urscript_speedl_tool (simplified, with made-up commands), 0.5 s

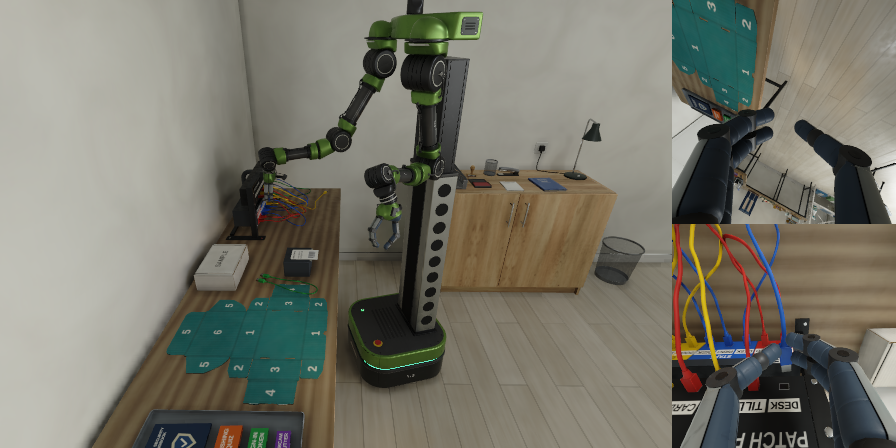R -331 724 1667, -8 100 0, 4 0 -100, 6, tips 0 -11 145, 12 10 147, -12 14 147. L 153 656 1102, -24 88 -41, 93 33 16, 22, tips 0 20 146, 12 -19 147, -12 -19 147. Base. Camera 1706, 0 46 89, 100 1 0

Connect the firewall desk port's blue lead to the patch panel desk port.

right: speedl(in_tool([-0.025, -0.005, 0.004, -0.13, 0.04, 0.04]), a=5)
right: rq_move(255)
right: set_thumb([0.000, 0.000, 0.000])
right: set_index([0.000, 0.000, 0.000])
right: set_middle([0.000, 0.000, 0.000])
left: speedl(in_tool([0.000, 0.000, 0.000, 0.00, 0.00, 0.00]), a=5)
left: rq_move(211)
left: set_thumb([0.000, 0.000, 0.000])
left: set_index([0.000, 0.000, 0.000])
left: set_middle([0.000, 0.000, 0.000])
set_base([0.000, 0.000, 0.000])
